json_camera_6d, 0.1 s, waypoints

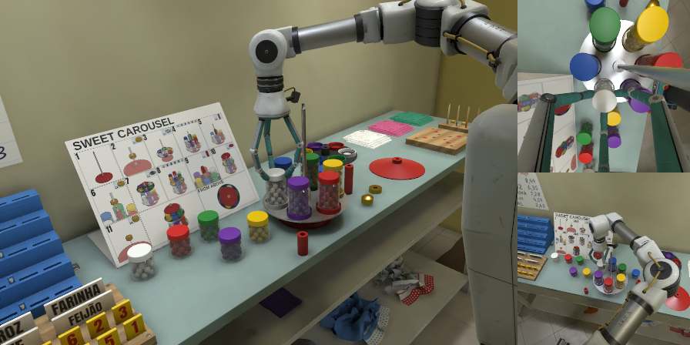R 41 -1 955, 7 91 41, 23 39 -89, 43, tips 0 -26 199, 24 15 199, -25 15 199. Base. Camera 527, -6 -91 -41
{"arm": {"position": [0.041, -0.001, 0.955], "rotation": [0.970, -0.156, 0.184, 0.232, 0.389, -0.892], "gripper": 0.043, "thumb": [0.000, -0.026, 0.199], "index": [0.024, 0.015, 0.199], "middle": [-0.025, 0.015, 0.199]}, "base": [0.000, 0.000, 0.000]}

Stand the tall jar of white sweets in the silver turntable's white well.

{"arm": {"position": [0.041, 0.001, 0.957], "rotation": [0.974, -0.146, 0.175, 0.219, 0.384, -0.897], "gripper": 0.029, "thumb": [0.000, -0.010, 0.194], "index": [0.002, 0.004, 0.192], "middle": [-0.003, 0.001, 0.192]}, "base": [0.000, 0.000, 0.000]}
